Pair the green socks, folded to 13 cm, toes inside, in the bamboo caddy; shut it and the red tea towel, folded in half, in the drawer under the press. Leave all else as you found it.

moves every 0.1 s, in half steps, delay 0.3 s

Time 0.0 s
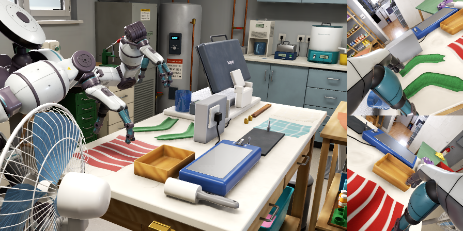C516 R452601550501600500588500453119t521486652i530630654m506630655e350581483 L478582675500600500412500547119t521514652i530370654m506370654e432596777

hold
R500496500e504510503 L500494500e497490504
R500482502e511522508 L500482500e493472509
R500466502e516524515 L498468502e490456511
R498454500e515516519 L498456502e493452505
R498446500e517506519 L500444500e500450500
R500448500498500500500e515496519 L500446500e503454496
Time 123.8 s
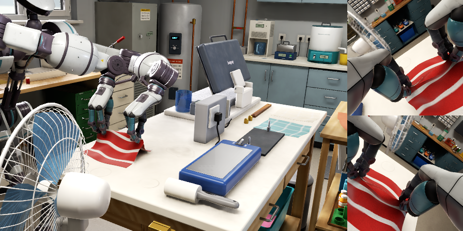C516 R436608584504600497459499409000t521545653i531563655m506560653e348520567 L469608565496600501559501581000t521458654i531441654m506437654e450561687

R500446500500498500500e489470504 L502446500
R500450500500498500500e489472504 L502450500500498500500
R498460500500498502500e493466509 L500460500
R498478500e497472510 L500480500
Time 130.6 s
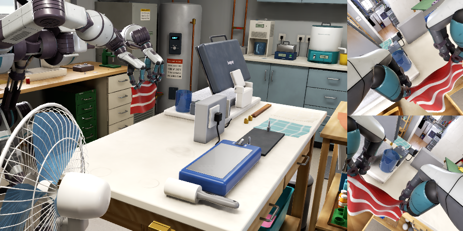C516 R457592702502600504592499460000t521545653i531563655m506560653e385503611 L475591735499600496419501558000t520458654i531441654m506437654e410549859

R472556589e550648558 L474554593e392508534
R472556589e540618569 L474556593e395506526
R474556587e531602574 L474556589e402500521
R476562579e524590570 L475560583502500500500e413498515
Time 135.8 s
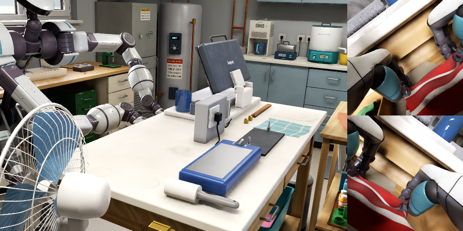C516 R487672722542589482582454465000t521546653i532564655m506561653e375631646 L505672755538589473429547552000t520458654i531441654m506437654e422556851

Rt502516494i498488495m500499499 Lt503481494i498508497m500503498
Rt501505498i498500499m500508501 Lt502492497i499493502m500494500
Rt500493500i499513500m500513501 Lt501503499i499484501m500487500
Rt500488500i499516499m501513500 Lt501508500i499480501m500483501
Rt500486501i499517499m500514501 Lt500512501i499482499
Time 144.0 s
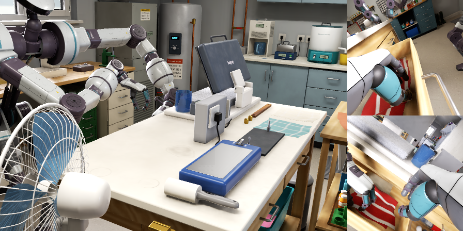C516 R461628735518598495590481461027t521534653i530581655m506581655e390610644 L477674763480597484530522593026t521465653i530419654m506419654e441542834

L500504500
L500506500
hold
L500502500
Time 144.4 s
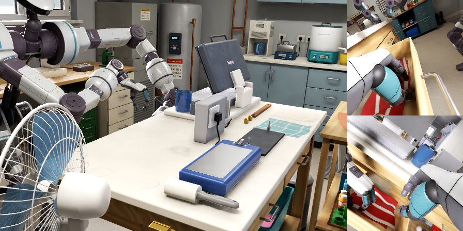C516 R461628735518598495590481461027t521534653i530581655m506581655e390610644 L477674763480597484530522593026t521465653i530419654m506419654e441542834

Lt500501500
hold
hold
L500506500
L500508500
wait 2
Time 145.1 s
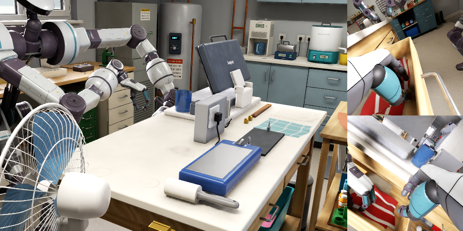C516 R461628735518598495590481461027t521534653i530581655m506581655e390610644 L477675763480597484530522593026t521465653i530419654m506419654e442543833

L503506507t499502501
L506506511
L510506514
L510504516t498506501
L510504516
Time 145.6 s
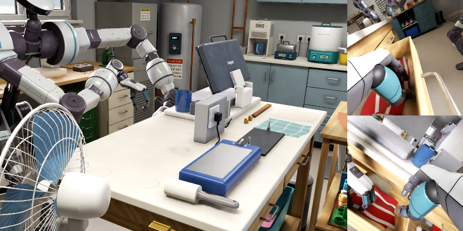C516 R460628735518598495590481461027t521534653i530581655m506581655e390610644 L477675764480597484530521593025t522463653i530419654m506419654e442542833

L512504516t498507501
L512504514t498508501
L512504512
L514506512
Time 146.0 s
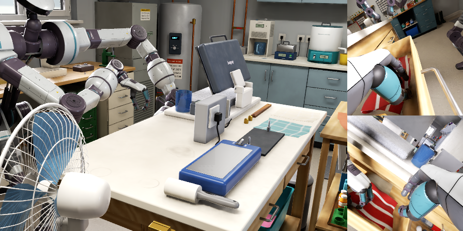C516 R461628735518598495590481461027t521534653i530581655m506581655e390610644 L479675766480597484530522593023t522462653i530419654m506419654e442543833

L514506512t498507501
hold
hold
L499506504t497508502
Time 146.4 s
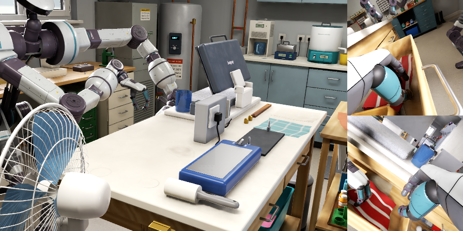C516 R460628735518598495590481461027t521534653i530581655m506581655e390610644 L482675769480597484530522593025t522464653i530419654m506419654e443543832

hold
R504504501t500503500i500499500m500498500
R512522500t500506500i500495500m500495500e505490495
R522542501500502500500m500495500e505492497
R530560501t500505500i500495500m500495500e499504504
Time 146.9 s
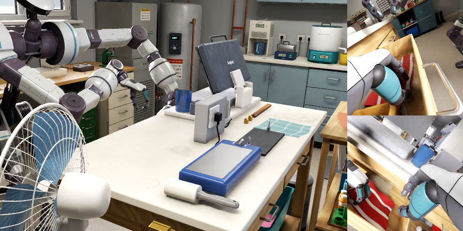C516 R460628735518598495590481461027t521534653i530581655m506581655e390610644 L483675769480597484530522593026t522465653i530419654m506419654e443543831

R536572502498502500500t500505500i500495500m500495500e492516511
R538578500498504500500t500505500i500495500m500495500e492520515 Lt497508501
R538576502498504498500t500505500i500495500m500495500e491520517
R535576499498502498500t500505500i500495500m500495500e492518515
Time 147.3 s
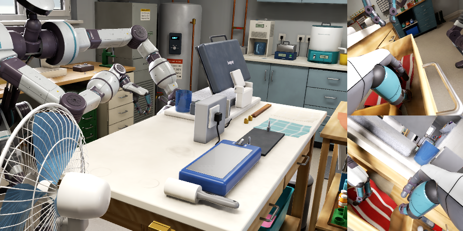C516 R463633735518598494590481460017t521540653i530577655m506577655e391609643 L483675769480597484530521593026t521465654i530419654m506419654e443543832

R533572499t500505500i500495500m500495500e489522517
R527570498500502500500t500505500i500495500m500494500e481534517
R518566499t500502499i500498499m500499499e479536517 Lt498509500
R512562498500500498500t501508497i499494498m500497498e473540516
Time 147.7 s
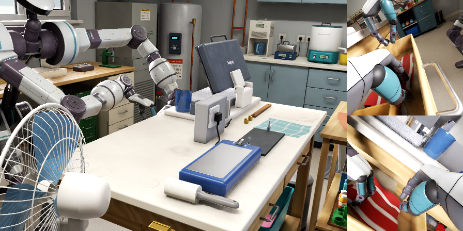C516 R471649736518598492589480458005t521545654i530571655m506571655e389613647 L483675769480597484530521593026t521465654i530419654m506419654e443543832

R509558495t501515495i499490497m501495498e467546515
R507550497t502518494i499488496m501493498e474536512 Lt498508501
R504542499t501510497i500492497m500497499
R502530500t501502500i500497499m500501501 Lt498507502
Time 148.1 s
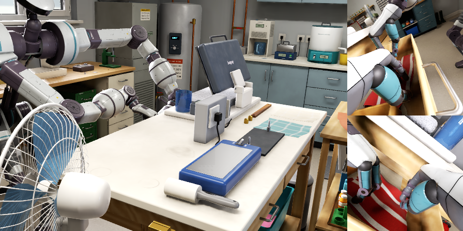C516 R476665735518598491588480457000t522550653i530566654m506566654e385620651 L483675769480597484530521593027t521466653i530419654m506419654e443543832

R500524500t500501499i500498499
R500514500t501507497i500494498m500499500
Rt502515495i500489496m500496498
Rt502517494i499488495
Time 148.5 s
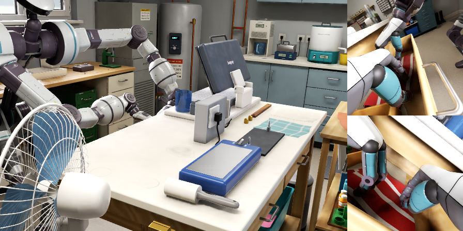C516 R477674735518598491588480458000t521552653i530566655m506563653e381625653 L483675769480597484530521593027t521466653i530419654m506419654e443543832

R502504498m500496498 Lt499506501
Ri499488495
hold
hold
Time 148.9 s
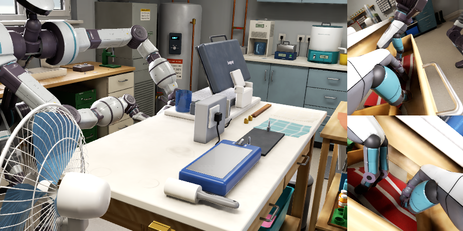C516 R477675735519598492588480458000t521554652i530566655m506562654e380626653 L483675769481597484530521593027t521466653i530419654m506419654e443543832

R505504491 L494508497
R509504483 L489508492t499506501
R509504479 L484508487
R507504481 L482508485
R507502481 L482510487t501501500
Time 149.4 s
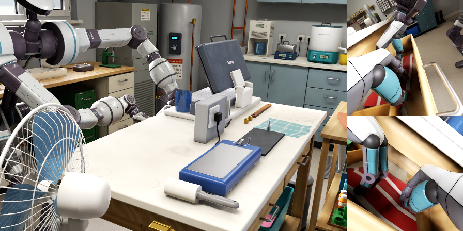C516 R478675734519598492588480458000t521554652i530566655m506562654e380626653 L483674769481597484530521593029t520468654i530419654m506419654e443543832

R509502481 L484510487t501500500
R509504479 L484510487t502499500
R507502481e504492484 L484508487t502499500
R504502488e503494490 L487508492t502499500
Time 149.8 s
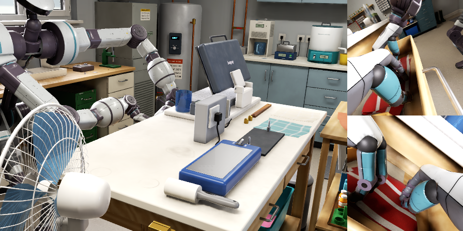C516 R479675730519598492588480457000t521554652i530566655m506562654e380626650 L480674766481597485530521593030t520469654i530419654m506419654e442542832

R503504494 Lt502499500
hold
Lt501499501
R500500500
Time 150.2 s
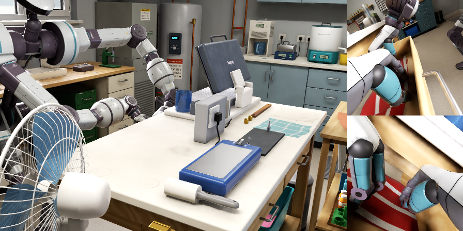C516 R480675727519598492588480457000t521554652i530566655m506562654e380625648 L478675764481597485530521593028t521467653i530419654m506419654e442542833

R498484502 Lt501500501
R491468505502500502500
R485466508506500511500
R478476509511500520500e503496496
R474488508518500527500e499500496
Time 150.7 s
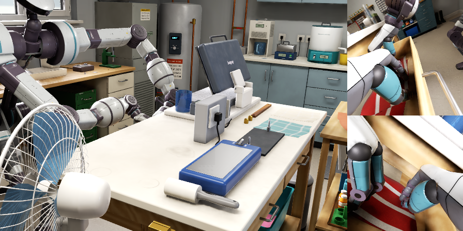C516 R480674727519598492588480457000t521554652i530566655m506562654e380625647 L478675764481597484530521593026t522465654i530419654m506419654e442542833

R474496508522500530500t502513495i499489496m501497498e504492488 Lt500502500
R472500508521500532500e515474478
R472500508521498534500t502508497i499493497m500499499e525460471
R472498508521498534500t501500500i500498499m500501501e523460471
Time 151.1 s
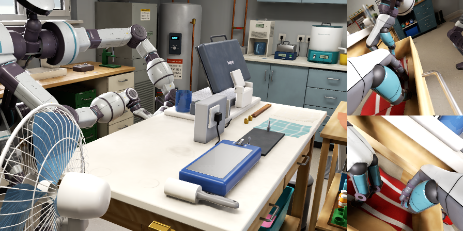C516 R475669729507600500590494457000t521554652i530566655m506562654e380624646 L478675764481597484530521593025t522464654i530419654m506419654e442542833

R473500506521500532500e516468476 Lt499502500
R479500505518500525500t500500499i500498500e511478481
R486500502513500518500e506486487
R494500501506500511500t500501499e503492494 Lt499503500
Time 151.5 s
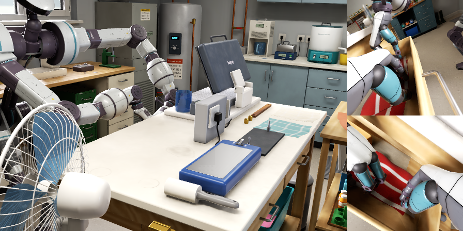C516 R467668732481597517588524459000t521553652i530566655m506563654e384618641 L478675764481597484530521593026t522465653i530419654m506419654e442542833

Ri500498499
hold
hold
R500500500
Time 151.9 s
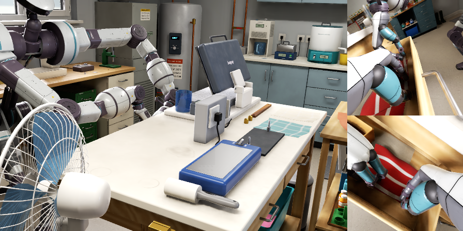C516 R463668732471593524585537461000t521551652i531566655m506563654e385615639 L478675764480597484530521593026t521465653i530419654m506419654e442542833

Lt499503501
R498504500504500499500
R492510499509500495500e489504476
R486514498511500494500e487502464
R484512498513500492500e484502461
R486514498511500494500e482508469
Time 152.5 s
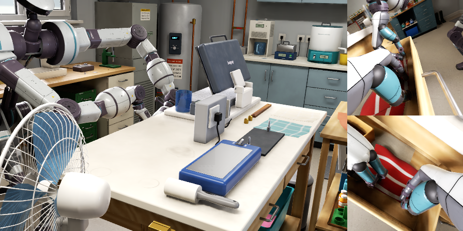C516 R463668733470592524584537461000t521551652i531566655m506563654e385615638 L478675764480597484530521593026t521465653i530419654m506419654e442542833

R492516497509500497500e485510481 Lt500503501
R496518501504500499500e489512492
R500518500e494508499
R500514500
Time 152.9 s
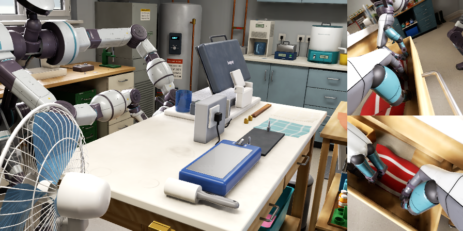C516 R461670732475592531586536464000t521551652i531566655m506563654e382616631 L478675764480597484530521593026t521465653i530419654m506419654e442542833

Lt499503501
hold
hold
R500504500
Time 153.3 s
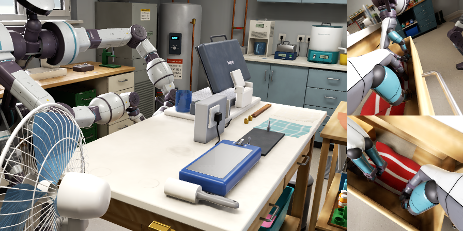C516 R460674732476591534587536465000t521551652i531566655m506563654e381617630 L478675764480597484530521593026t522465653i530419654m506419654e442542833

R500506500
Ri499498499
Rt501508498i499494498m500499499
Rt502515496i499489496m500497498
Rt503517495i499488496m500496498
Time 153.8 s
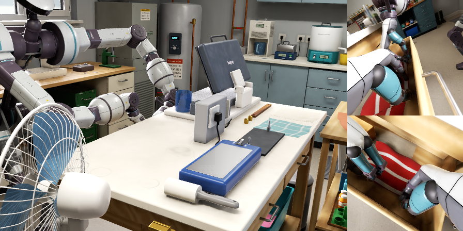C516 R460675732476591534587536465000t521551652i531566655m506563654e380618630 L478675764480597484530521593026t521465653i530419654m506419654e442542833

R502502500
Ri499488495 Lt499504500
Rt503516494
hold
R500504500
